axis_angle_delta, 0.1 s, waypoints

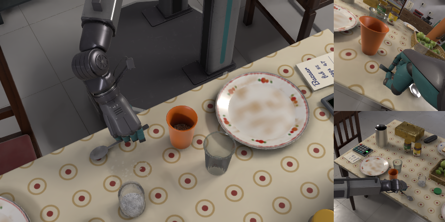R 378 619 23, -21 1 -98, 2 100 0, 0, tips 18 37 104, 19 57 104, 7 33 75, -8 29 68, -17 31 60. Camera 671 1319 1243, -27 -49 -83, -88 48 0

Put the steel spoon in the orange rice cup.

position: 0.0 0.0 1.2; rotation: 0.05 0.99 -0.15 6.7; gripper: 0.1; thumb: 0.0 0.5 -0.3; index: 0.1 -0.6 -0.3; middle: 0.0 0.0 -0.2; ring: 0.0 0.0 -0.1; little: 0.1 0.0 0.0
